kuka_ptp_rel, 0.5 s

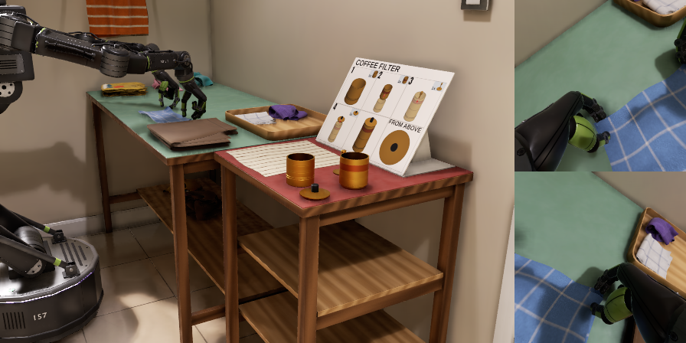R joints 71 24 -74 56 67 -66 34, 632 -162 806, -30 14 -94, 95 1 -30, 24, tips 15 28 124, 24 66 125, 6 66 125, -10 40 66, -22 40 59. L joints 72 16 -79 59 62 -67 49, 615 63 808, -29 -14 -95, -96 -1 29, 25, tips 15 -27 125, 23 -67 126, 6 -67 125, -10 -40 66, -21 -39 59. Torso joints 380. Base. Camera -53 -2078 1243, 43 85 -31, 89 -46 -1

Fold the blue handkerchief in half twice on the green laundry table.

R: PTP_REL {A1 0.62, A2 8.89, A3 2.11, A4 12.74, A5 0.29, A6 -2.33, A7 3.63}
R: GRIP(38.7)
R: SET_thumb({thumb_x -0.1, thumb_y -6.7, thumb_z 0.0})
R: SET_index({index_x 0.0, index_y 5.9, index_z 0.0})
R: SET_middle({middle_x 0.0, middle_y 6.9, middle_z 0.0})
R: SET_little({little_x 0.6, little_y -1.0, little_z 1.3})
L: PTP_REL {A1 2.74, A2 2.23, A3 -0.88, A4 7.59, A5 0.45, A6 -0.89, A7 6.14}
L: GRIP(38.4)
L: SET_thumb({thumb_x -0.2, thumb_y 5.8, thumb_z 0.0})
L: SET_index({index_x 0.0, index_y -5.9, index_z 0.0})
L: SET_middle({middle_x 0.0, middle_y -5.9, middle_z 0.0})
SET_torso({t1 -1.0})
